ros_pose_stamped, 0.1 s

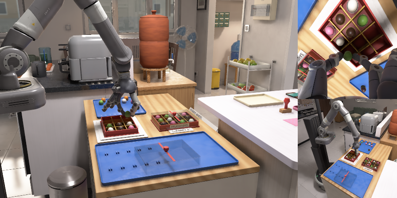R 545 -29 79, 4 -7 -100, -50 87 -8, 27, tips 0 -25 176, 30 125 157, 0 25 177, -30 125 157. Base. Camera -8 -1214 535, 47 83 -29, 87 -50 -1
pose: {position: {x: 0.5450, y: -0.0289, z: 0.0789}, orientation: {x: -0.257, y: 0.966, z: -0.037, w: 0.010}}
gripper: {position: 0.0270}
thumb: {thumb_x: 0.0000, thumb_y: -0.0249, thumb_z: 0.1763}
index: {index_x: 0.0303, index_y: 0.1246, index_z: 0.1571}
middle: {middle_x: 0.0000, middle_y: 0.0254, middle_z: 0.1774}
ring: {ring_x: -0.0303, ring_y: 0.1246, ring_z: 0.1571}
base: {forward: 0.0000, left: 0.0000, turn_left: 0.000}

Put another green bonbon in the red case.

pose: {position: {x: 0.5451, y: -0.0298, z: 0.0788}, orientation: {x: -0.256, y: 0.966, z: -0.037, w: 0.012}}
gripper: {position: 0.0121}
thumb: {thumb_x: 0.0000, thumb_y: -0.0209, thumb_z: 0.1753}
index: {index_x: 0.0303, index_y: 0.1248, index_z: 0.1566}
middle: {middle_x: 0.0000, middle_y: 0.0198, middle_z: 0.1757}
ring: {ring_x: -0.0303, ring_y: 0.1248, ring_z: 0.1566}
